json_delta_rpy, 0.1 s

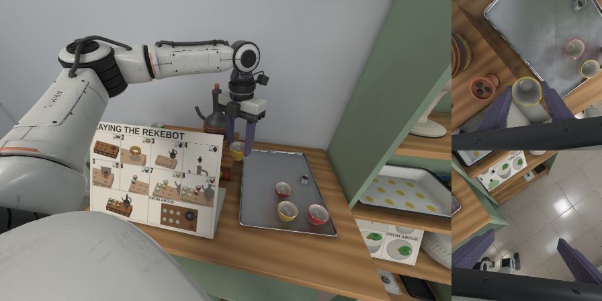R 366 -321 316, 25 -7 -97, -26 -97 0, 128. L 498 307 183, 1 0 -100, 1 -100 0, 58. Base. Head 40 37. Camera 137 56 497, 61 52 -60, 65 -76 0

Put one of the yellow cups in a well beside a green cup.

{"left": {"position": {"x": -5.0, "y": 19.2, "z": 10.6}, "rotation": {"roll": -0.3, "pitch": -0.2, "yaw": -0.6}, "grip": 0.37}}
